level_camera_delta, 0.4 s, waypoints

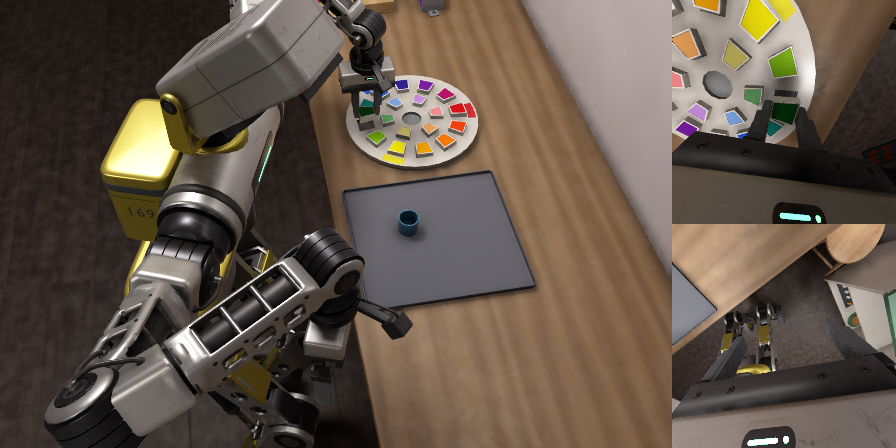R -24 880 483, 0 100 0, -19 0 -98, 110. L 38 1112 1207, 0 100 0, -99 0 -16, 33. Base. Camera 1172, -2 78 63, 100 3 0

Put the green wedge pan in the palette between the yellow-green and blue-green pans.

R500500500 L500525499500500500496 B500500500
